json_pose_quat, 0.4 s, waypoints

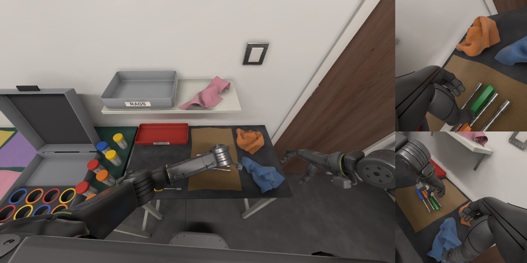R 355 -304 243, -10 22 -97, 92 39 -1, 64, tips 13 1 104, 18 78 105, 3 78 105, -10 78 102, -24 79 90. L 485 -99 67, 1 3 -100, -96 27 0, 34, tips 13 -16 104, 17 -62 105, 3 -62 106, -11 -63 102, -23 -64 92. Base. Camera 128 1 708, 63 4 -78, 6 -100 0
{"right": {"position": [0.355, -0.304, 0.243], "rotation": [0.101, -0.548, -0.828, -0.063], "gripper": 0.064, "thumb": [0.013, 0.001, 0.104], "index": [0.018, 0.078, 0.105], "middle": [0.003, 0.078, 0.105], "ring": [-0.010, 0.078, 0.102], "little": [-0.024, 0.079, 0.090]}, "left": {"position": [0.485, -0.099, 0.067], "rotation": [0.012, -0.604, 0.797, 0.010], "gripper": 0.034, "thumb": [0.013, -0.016, 0.104], "index": [0.017, -0.062, 0.105], "middle": [0.003, -0.062, 0.106], "ring": [-0.011, -0.063, 0.102], "little": [-0.023, -0.064, 0.092]}, "base": [0.000, 0.000, 0.000]}

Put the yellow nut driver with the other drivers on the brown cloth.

{"right": {"position": [0.356, -0.304, 0.243], "ring": [-0.010, 0.079, 0.102]}, "left": {"position": [0.456, -0.047, 0.083], "rotation": [0.008, -0.391, 0.920, 0.009], "thumb": [0.013, -0.017, 0.104], "middle": [0.003, -0.062, 0.105], "ring": [-0.011, -0.062, 0.102]}}
